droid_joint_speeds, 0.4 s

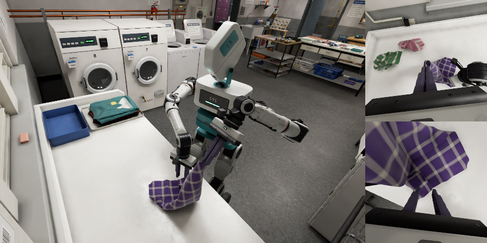R joints 93 -12 -102 46 -78 82 53, 526 88 893, 0 2 -100, 8 -100 -2, 40. L joints 110 50 -79 91 -92 86 29, 592 247 1181, 55 -15 -82, -24 -97 1, 3. Torso joints 353. Base. Camera 1080 484 1731, -66 -50 -57, -63 77 6

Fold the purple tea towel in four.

[-0.12, -0.10, -0.03, -0.20, -0.03, -0.06, -0.20, 0.69, 0.00, 0.00, 0.00, 0.00, 0.00, 0.00, 0.00, 0.97, 0.000, 0.000, 0.000, 0.000]
